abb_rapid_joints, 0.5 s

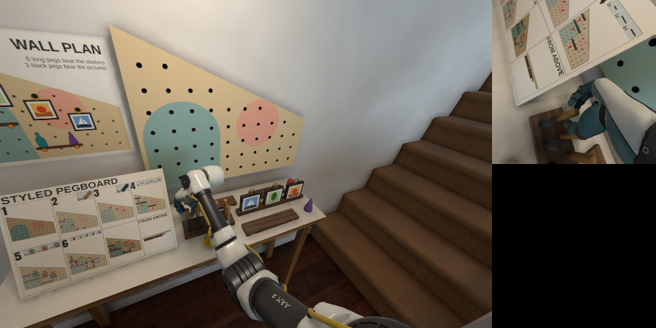R joints 46 9 80 26 -87 -28, 644 -242 89, 0 0 -100, 87 50 0, 26, tips 15 26 124, 24 67 125, 6 67 125, -10 40 66, -21 39 60. Torso joints 249. Base. Head -40 26. Camera 124 -62 647, 63 -57 -52, -64 -77 8
MoveAbsJ [46.4,8.9,79.7,26.3,-86.8,-27.6], vmax, fine, tool0;
g_MoveTo 25.7;
Set_thumb [15.1,26.3,124.4];
Set_index [23.7,67.2,125.3];
Set_middle [6.0,66.7,125.4];
Set_ring [-9.6,40.4,66.3];
Set_little [-21.4,39.0,60.0];
Set_torso [248.5];
Set_base [0.0,0.0,0.0];
Set_head [-39.8,26.2];

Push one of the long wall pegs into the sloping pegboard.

g_MoveTo 8.2;
Set_thumb [15.2,35.0,124.4];
Set_index [23.7,57.7,125.4];
Set_middle [6.0,56.8,125.5];
Set_ring [-9.7,40.6,66.2];
Set_little [-21.2,39.0,60.1];
Set_base [0.0,-0.1,0.0];
